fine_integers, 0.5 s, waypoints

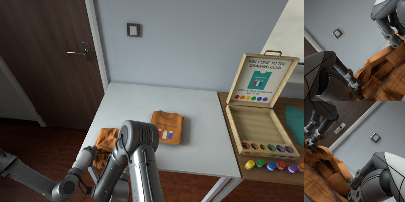R 590 13 27, 67 4 -74, 72 24 66, 0, tips 17 42 135, 26 56 136, 10 56 138, -11 51 132. L 584 158 28, 67 3 -74, -73 17 -66, 0, tips 17 -42 135, 26 -55 136, 8 -56 136, -12 -51 131. Base. Camera 178 -171 863, 71 8 -70, 14 -99 4
58977,1326,2653,15371,19883,6312,0,1705,4224,13540,2634,5625,13639,975,5642,13763,-1114,5142,13163,58396,15837,2759,-16151,19016,-5965,0,1713,-4222,13453,2574,-5473,13593,800,-5600,13589,-1163,-5137,13088,0,0,0

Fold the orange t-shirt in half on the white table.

59239,1324,2535,15406,19844,6280,0,2198,7785,11899,2027,3560,12698,596,4163,12986,-1115,5214,13143,58715,15914,2676,-16147,19037,-5910,0,2081,-7457,11906,1986,-3455,12651,585,-4537,13021,-1164,-5177,13087,12,8,0
